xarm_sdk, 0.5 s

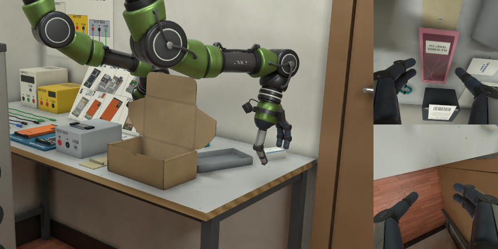R 554 -364 114, 34 3 -94, 94 -1 34, 68, tips 0 -43 145, 12 42 146, -12 42 146. L 573 153 66, 17 1 -98, -8 100 0, 76, tips 0 47 145, 12 -46 146, -12 -46 147. Base. Camera -547 -1088 494, 71 67 -24, 69 -72 3
right.set_servo_cartesian([554.3, -363.8, 113.9, 160.1, -1.6, 90.1])
right.set_gripper_position(457)
right.move_thumb(0.0, -43.3, 145.2)
right.move_index(11.5, 41.6, 146.4)
right.move_middle(-11.5, 41.6, 146.4)
left.set_servo_cartesian([572.9, 153.2, 65.6, -179.9, 10.1, -175.3])
left.set_gripper_position(515)
left.move_thumb(0.0, 47.2, 145.3)
left.move_index(11.5, -46.5, 146.3)
left.move_middle(-11.5, -46.1, 146.6)
base.move(0.0, 0.0, 0.0)

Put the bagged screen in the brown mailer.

right.set_servo_cartesian([554.7, -364.1, 113.6, 160.1, -1.5, 90.1])
right.set_gripper_position(459)
right.move_thumb(0.0, -43.6, 145.2)
left.set_servo_cartesian([568.4, 152.8, 32.2, -179.9, 5.3, -175.3])
left.set_gripper_position(647)
left.move_thumb(0.0, 57.1, 145.3)
left.move_index(11.5, -55.5, 146.3)
left.move_middle(-11.5, -56.1, 146.6)
base.move(0.1, -0.1, 0.0)
